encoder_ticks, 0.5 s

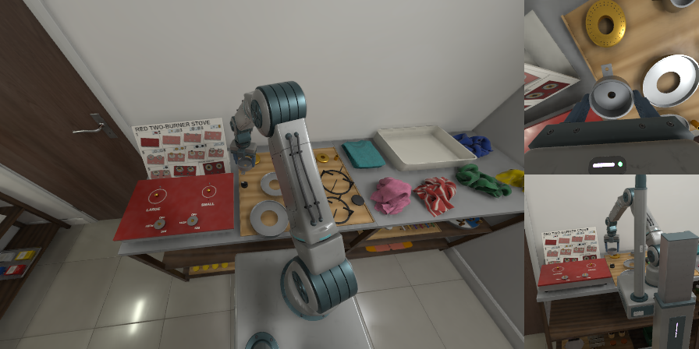R joints -17 42 2 92 -2 47 37, 593 176 126, 0 0 -100, -31 -95 0, 75. Torso joints 552. Base. Camera 0 143 758, 63 -6 -78, -9 -100 0
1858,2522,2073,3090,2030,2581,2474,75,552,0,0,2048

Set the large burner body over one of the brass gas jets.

1687,2549,2088,3014,2021,2630,2597,65,552,0,0,2048
